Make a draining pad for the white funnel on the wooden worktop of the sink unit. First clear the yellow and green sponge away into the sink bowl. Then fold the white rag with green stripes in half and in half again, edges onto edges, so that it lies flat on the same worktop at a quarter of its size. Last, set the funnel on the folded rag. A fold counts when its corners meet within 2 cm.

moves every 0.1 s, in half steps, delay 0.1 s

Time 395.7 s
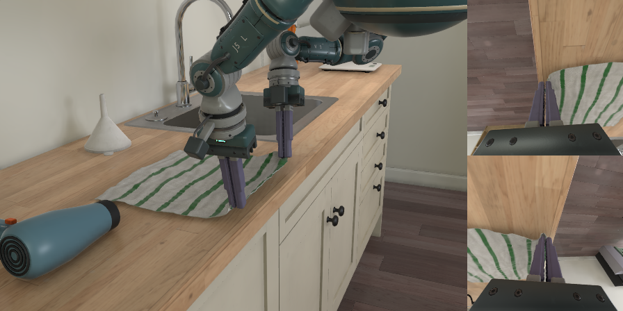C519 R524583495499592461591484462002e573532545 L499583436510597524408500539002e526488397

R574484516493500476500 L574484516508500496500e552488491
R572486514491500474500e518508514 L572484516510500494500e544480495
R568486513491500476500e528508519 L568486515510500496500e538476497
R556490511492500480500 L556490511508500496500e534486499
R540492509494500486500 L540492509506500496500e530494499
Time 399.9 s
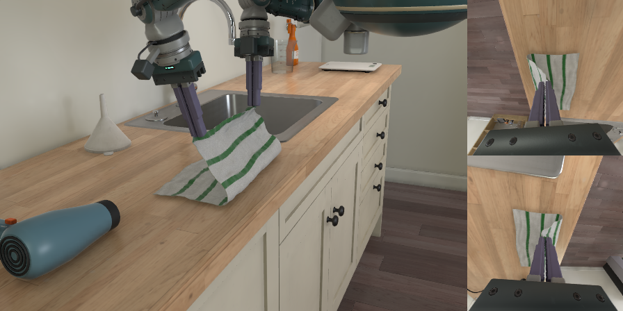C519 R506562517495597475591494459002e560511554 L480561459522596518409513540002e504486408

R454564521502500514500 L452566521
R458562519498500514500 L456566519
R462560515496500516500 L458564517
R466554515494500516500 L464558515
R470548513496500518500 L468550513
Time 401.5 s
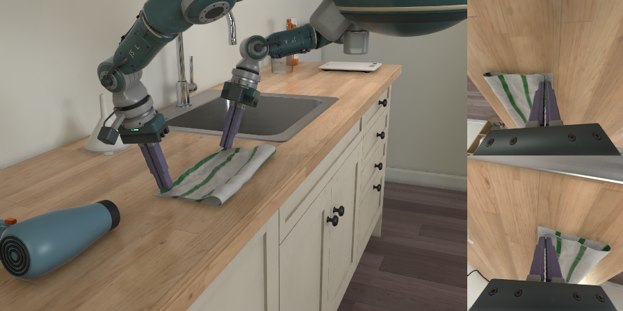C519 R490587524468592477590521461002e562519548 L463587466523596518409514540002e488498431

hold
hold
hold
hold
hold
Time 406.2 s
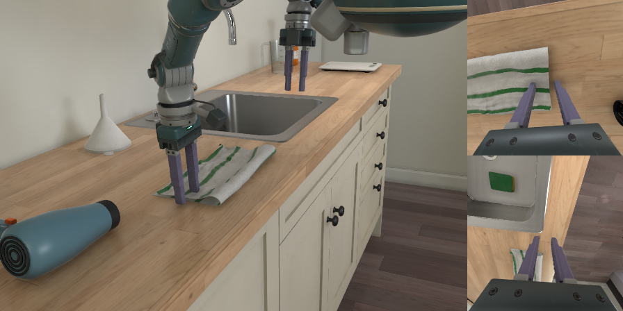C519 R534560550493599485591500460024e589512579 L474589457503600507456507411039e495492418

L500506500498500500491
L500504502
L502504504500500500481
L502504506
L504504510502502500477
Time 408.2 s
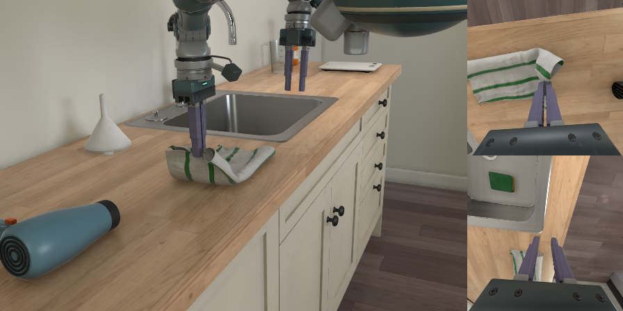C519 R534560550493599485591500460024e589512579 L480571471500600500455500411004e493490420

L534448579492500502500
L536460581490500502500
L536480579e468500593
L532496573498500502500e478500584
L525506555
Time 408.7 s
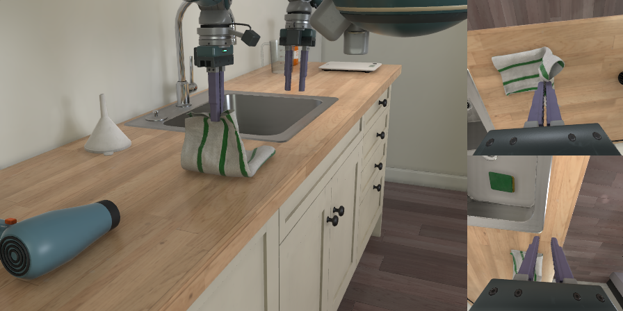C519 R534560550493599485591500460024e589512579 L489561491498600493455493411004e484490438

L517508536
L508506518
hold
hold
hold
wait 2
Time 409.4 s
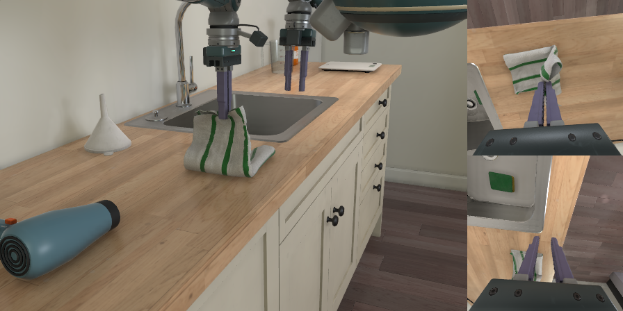C519 R534560550493599485591500460024e589512579 L492562497497600494455493411004e482491448

L506496516494500502500
L511498532490500504500
L517514550490500504500
L521536556492498502500
L523554554
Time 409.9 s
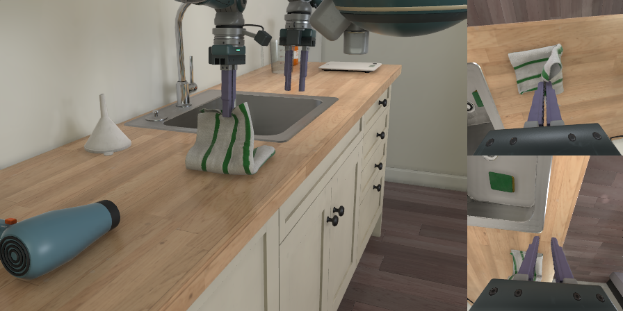C519 R534560550493599485591500460024e589512579 L494564504495599488456487411004e482492457

L519562546
L515564538
L515560534
L513554528
L508546522e515520528
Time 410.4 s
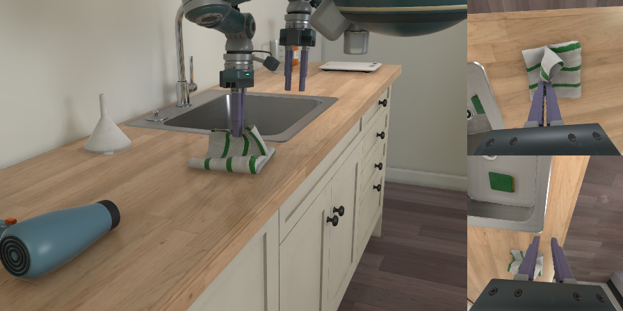C519 R534560550493599485591500460024e589512579 L498579514495599487456486411004e486501471

L506536516
L504528512
L504516506
hold
hold
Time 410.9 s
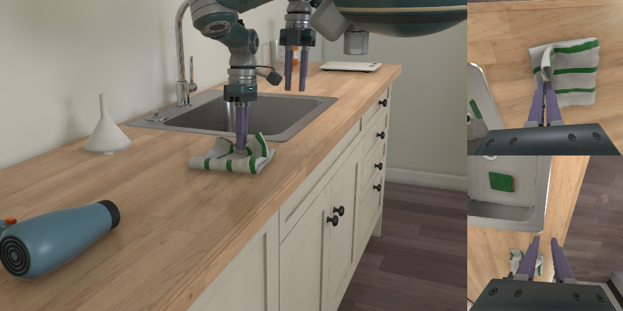C519 R534560550493599485591500460024e589512579 L500586518495599487456486411004e489505476

L498500500
hold
L500500500
hold
L500500500500500500526
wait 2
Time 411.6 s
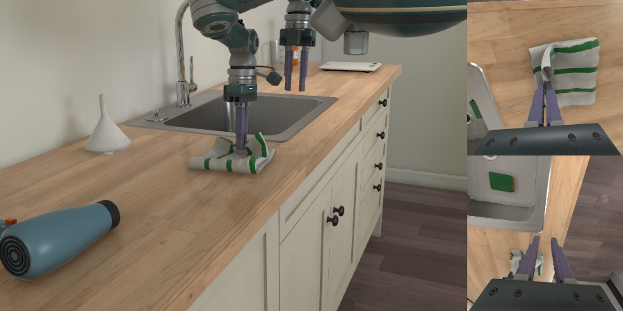C519 R534560550493599485591500460024e589512579 L500586518495599487456486411004e489505476

hold
hold
hold
L504500506502500500500
L508502518508500498500
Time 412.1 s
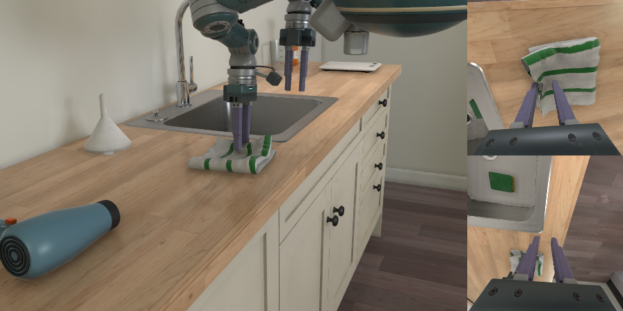C519 R534560550493599485591500460024e589512579 L500586518495599487456486411030e489505476

L515500532514500496500
L521496542520500492500
L523480530518500494492
L520456500
L517450468504500498481
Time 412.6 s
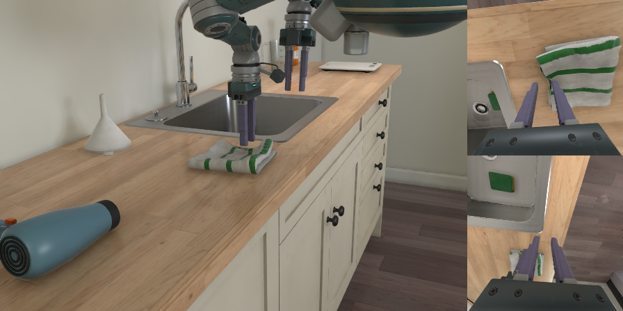C519 R534560550493599485591500460024e589512579 L504584524499600499456499410030e489505475

L517466446
L517488444500500500489
L513496458
L507498476
L504500488
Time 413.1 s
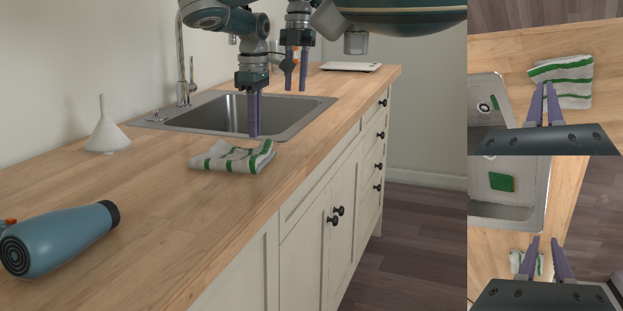C519 R534560550493599485591500460024e589512579 L508577514499600501456500410007e485502466

hold
hold
hold
L504514502
L512530502498498498500e506510514
L524542503
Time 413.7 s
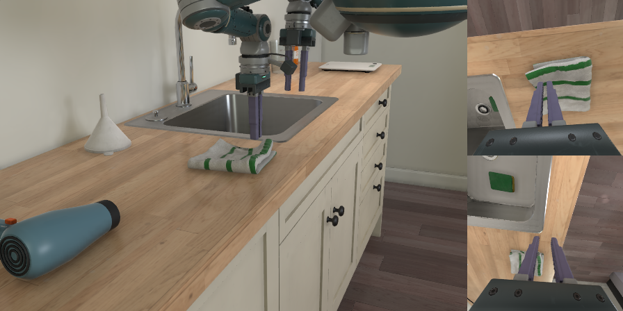C519 R534560550493599485591500460024e589512579 L508579513499600500456500410007e485503465

L532544507
L528538507
L516530504
L506516500500500500497
L502504500
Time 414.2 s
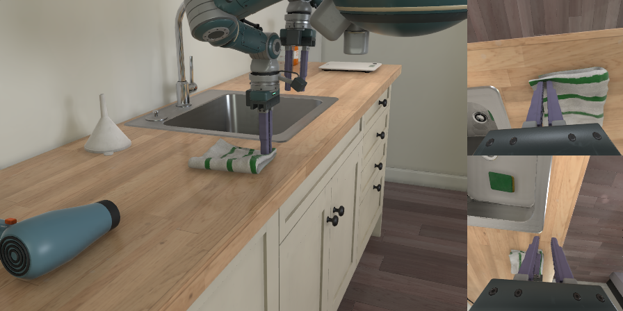C519 R534560550493599485591500460024e589512579 L514588514500600499457499410007e488508469

L500484500
L496466502
L480456506500500500507
L458454513
L430470521
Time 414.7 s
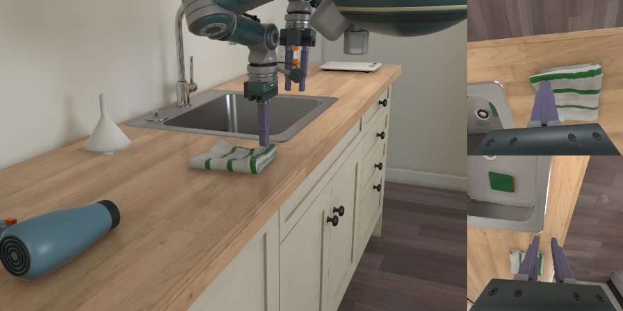C519 R534560550493599485591500460024e589512579 L512582515500600499457500410000e487506469

L411488528
L411506532
L423516532
L447530533
L467540535
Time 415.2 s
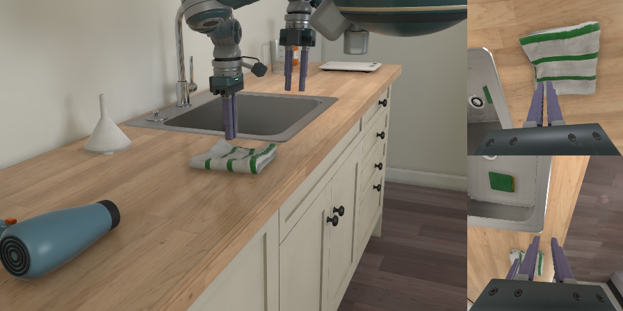C519 R534560550493599485591500460024e589512579 L491582523501600499457499410006e487503471

L485538526
L492530516
L496516506
hold
L500488500e494486498
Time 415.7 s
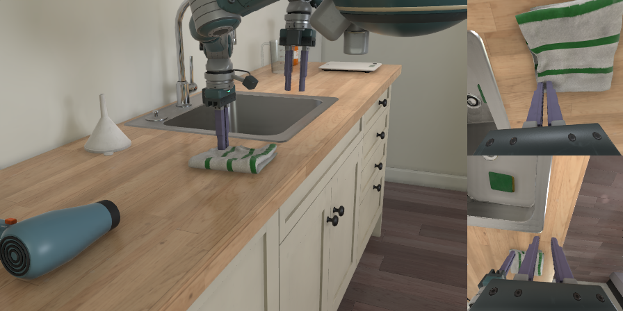C519 R534560550493599485591500460024e589512579 L489588526501600499457499410006e490507476

L498472500
L494454500
L490446502
L480448504
L472458507
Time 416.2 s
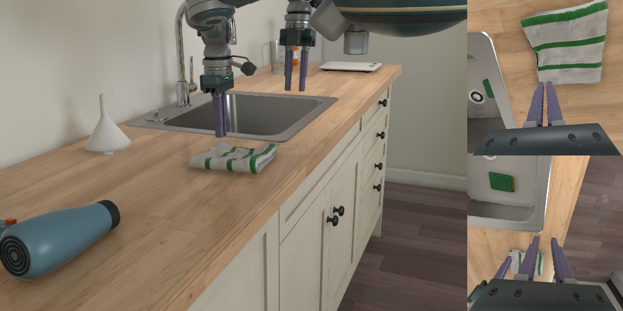C519 R534560550493599485591500460024e589512579 L488579527500600499457500410006e488502475

L474470507
L482480504
L492490502
hold
hold
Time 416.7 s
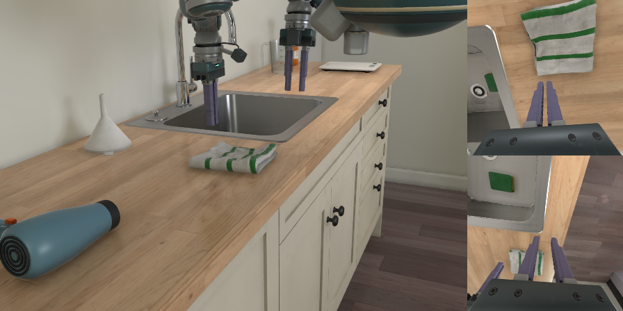C519 R534560550493599485591500460024e589512579 L483574528500600499457499410006e487499475

hold
L506516500
L512530500
L516544502
L516550502
L512550504
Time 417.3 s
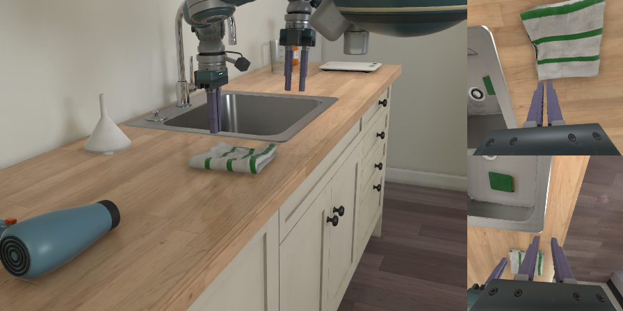C519 R534560550493599485591500460024e589512579 L485580528500600499457499410006e488501476

L506544504
L500534504
L498526504
L498514504
L500506502
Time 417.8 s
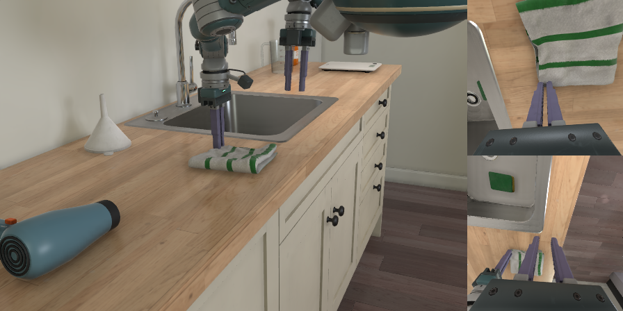C519 R534560550493599485591500460024e589512579 L486589529500600499457499410006e491507478

hold
L500500500
L500488500
L500474500
L496456500e486470492
L488446502
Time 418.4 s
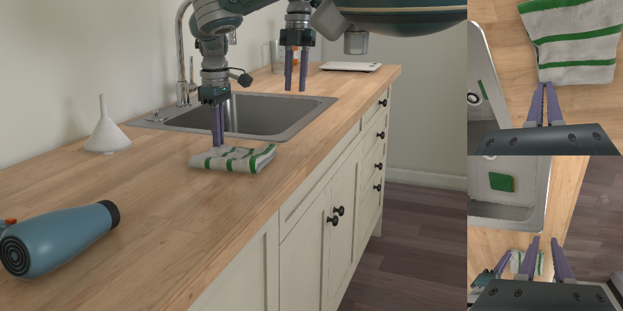C519 R534560550493599485591500460024e589512579 L486586529500600499457499410006e490505478

L478448504
L474456507
L474468505
L480480504
L490490502
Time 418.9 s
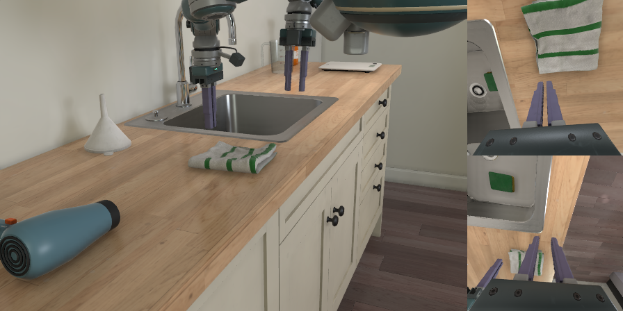C519 R534560550493599485591500460024e589512579 L481575530500600499457500410006e488500478

hold
L500500500
hold
hold
L508512488
L517524476
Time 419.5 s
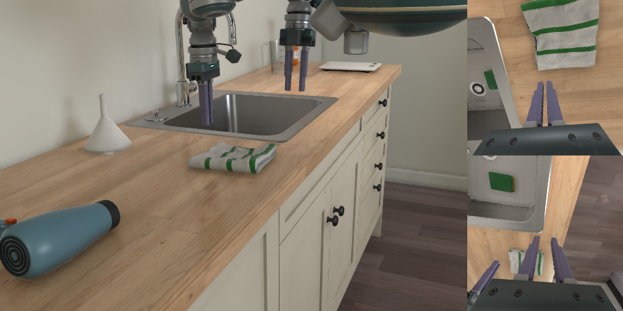C519 R534560550493599485591500460024e589512579 L480574530500600499457499410006e488499478

L525538463
L527544459
L519546470
L508544484
L498538496
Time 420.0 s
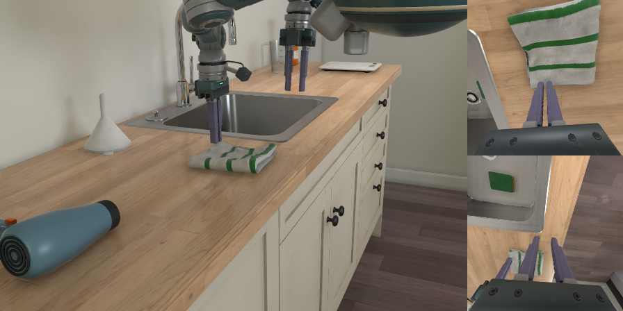C519 R534560550493599485591500460024e589512579 L485584522500600499457499410006e487503471

L494530500
L496518502
L498506502
hold
L500500498
L500488500
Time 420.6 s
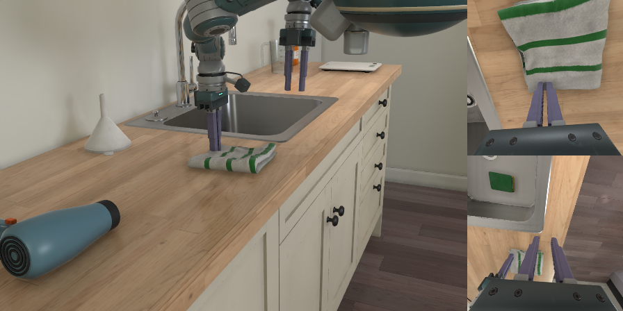C519 R534560550493599485591500460024e589512579 L485589523500600499457499410006e488506472

L498474500
L494456502
L488446504e488466494
L480446506
L474456507500500500500
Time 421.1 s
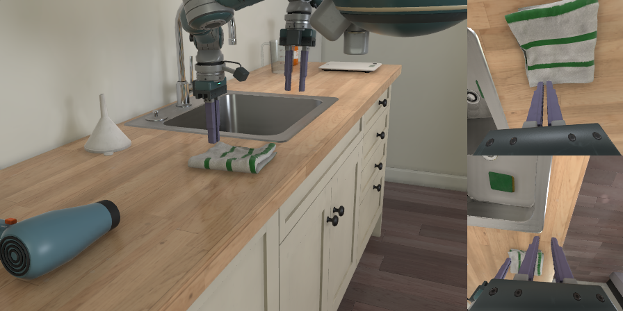C519 R534560550493599485591500460024e589512579 L483581523500600500457500410006e486502471

L476470509
L482480506
L490490504
hold
hold
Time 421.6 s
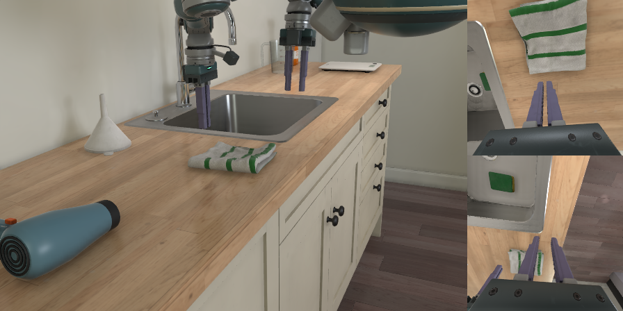C519 R534560550493599485591500460024e589512579 L479574524500600500457500410006e486498472

hold
R502496502 L488492502504502506503
R502494504 L472482507508504512508
R504490506 L454468511512506518500
R504488506 L442460513514508522514
R506484506 L430452515519510528500
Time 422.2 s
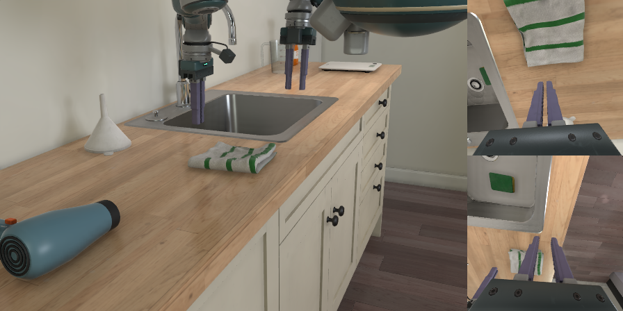C519 R534559551493599485591500460024e589511580 L474571525493600504455501411006e485497470

R506482508 L424446518521510530514
R508482508 L420442520521510532500
R508480510 L418442520523510534506
R508478510 L420442518523510534500e493478472
R508478510 L420442518523510532506
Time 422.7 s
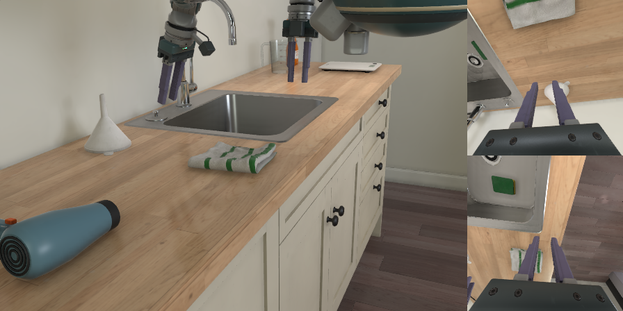C519 R536554553493599485591500460024e591509581 L455557530470593522447503416032e483492463

R508480510 L420440520521512532500
R508484508 L422440518521510532506
R506486506 L424438518521510534500
R504486506e504482508 L424440518523510532504
R504488506e502484506 L434448515519508528500
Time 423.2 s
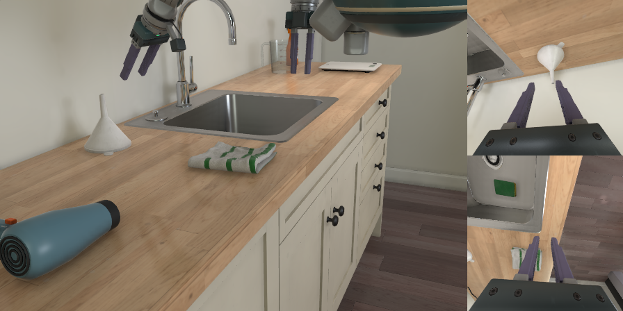C519 R538550555493599485591500460024e592507583 L436543534450576542438502421044e482489457

R504492504 L444456513517508524500
R504494502 L460468509512506518500
R502496502 L472478505508504512500
L486488504
R500498500 L494496502502500504503
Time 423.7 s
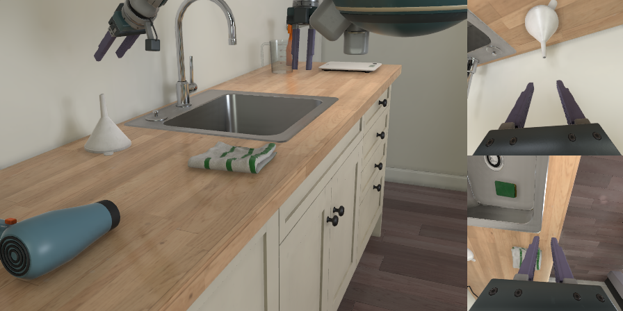C519 R539547556493599485591500460024e593505584 L423533537441560554433500426048e482489455

hold
hold
hold
hold
hold
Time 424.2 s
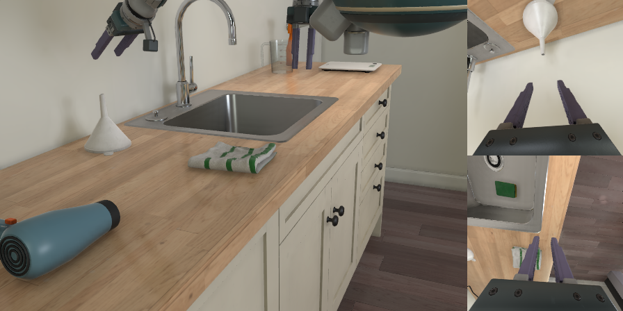C519 R539547556493599485591500460024e593505584 L422532537439558554433500426051e482489455

hold
R500504500 L502504500
R500516500e500514500 L500514500e500512500
R500532500e500532500 L500530500e500528500
R500546500e500546500 L500546500e500542502
R500556500e502552500 L500556500e500552502
R500556500e502552500 L500556500e500552502
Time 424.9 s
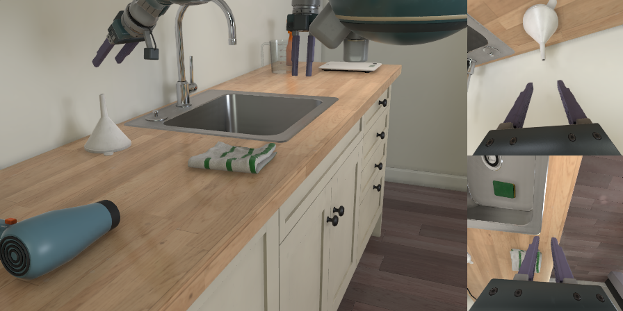C519 R539553556493599485591500460024e593510584 L423538537440558554433500426051e482494455

R500552500e502550500 L500552500e500550500
R500546500e500546500 L500546500e500546500
R500544500e500544500 L500544500e500546500
R500542500e500544500 L500542500e500544500
R500540502e500542500 L500542500e500542500
